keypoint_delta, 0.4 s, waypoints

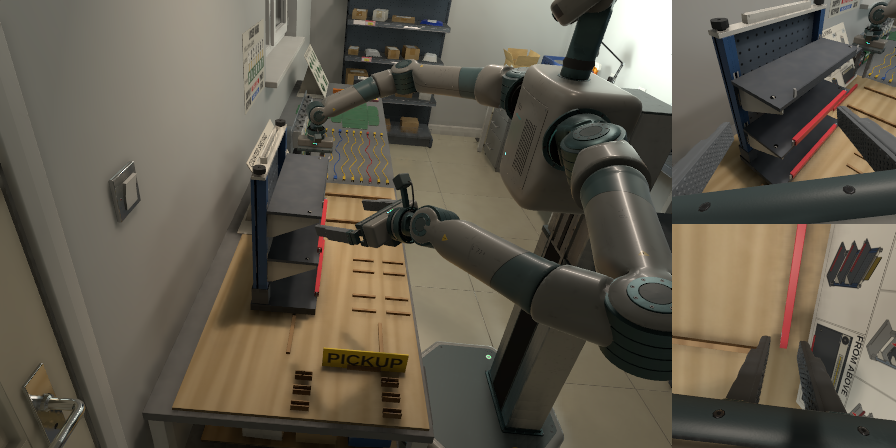R -30 765 1553, 0 100 -2, -100 1 5, 34. L 57 505 844, -57 39 72, 74 -13 66, 128. Base. Camera 861, 4 53 85, 100 -7 0

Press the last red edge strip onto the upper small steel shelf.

R499502501499501506499500506 L501500500499499500499499500 B500500500
